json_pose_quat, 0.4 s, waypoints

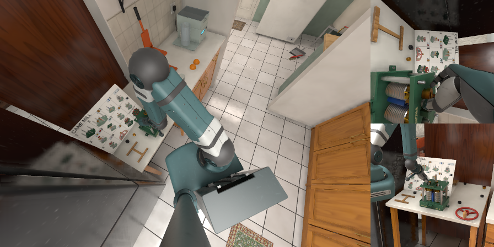R 454 251 185, 59 -16 -79, 29 96 1, 23, tips 15 20 125, 15 73 125, 6 44 74. Base. Camera -2 151 929, 41 -15 -90, -35 -94 0
{"arm": {"position": [0.454, 0.251, 0.185], "rotation": [0.323, 0.139, 0.935, -0.040], "gripper": 0.023, "thumb": [0.015, 0.020, 0.125], "index": [0.015, 0.073, 0.125], "middle": [0.006, 0.044, 0.074]}, "base": [0.000, 0.000, 0.000]}

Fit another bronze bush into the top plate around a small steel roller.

{"arm": {"position": [0.454, 0.257, 0.188], "rotation": [0.323, 0.136, 0.936, -0.039], "gripper": 0.022, "thumb": [0.015, 0.021, 0.125], "index": [0.015, 0.072, 0.125], "middle": [0.006, 0.044, 0.075]}}
